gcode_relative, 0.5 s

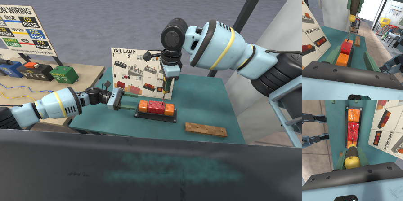R 443 -40 255, 1 1 -100, 98 20 1, 32. L 420 113 148, 0 -99 -16, -100 0 -1, 70. Base. Head 4 52. Camera 83 5 597, 61 4 -79, 6 -100 0

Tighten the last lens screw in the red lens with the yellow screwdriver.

T1 G91 G1 X1.2 Y1.6 Z0.1 A-0.4 B-0.7 C60.7 S23.2
